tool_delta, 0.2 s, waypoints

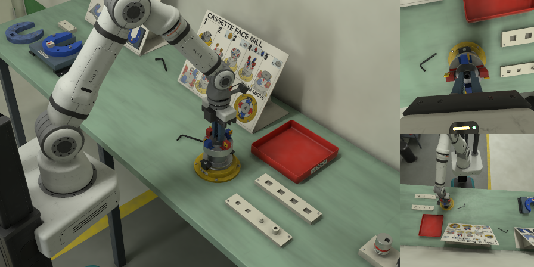R 64 1121 1356, 1 100 0, 61 -1 -79, 15. Camera 1255, 0 64 77, 100 -1 0

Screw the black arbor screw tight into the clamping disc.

R500500500500501500515
